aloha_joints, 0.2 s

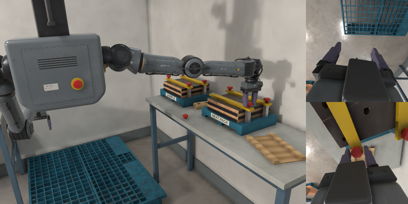R joints -24 72 115 16 -37 -90 -58, -2 -926 1020, 0 0 -100, -3 -100 0, 43. L joints 16 -1 -5 86 3 -102 2, 525 213 848, 0 0 -100, 0 -100 0, 94. Torso joints 483. Base. Camera -1043 -69 1501, 90 -27 -34, -30 -95 -5
[0.288, -0.013, -0.082, 1.498, 0.053, -1.786, 0.030, 1.00, -0.424, 1.259, 2.011, 0.279, -0.650, -1.565, -1.020, 0.46, 0.483, 0.000, 0.000, 0.000]

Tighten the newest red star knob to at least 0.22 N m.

[0.288, -0.012, -0.082, 1.499, 0.053, -1.787, 0.030, 1.00, -0.420, 1.259, 2.011, 0.283, -0.647, -1.570, -1.503, 0.46, 0.483, 0.000, 0.000, 0.000]
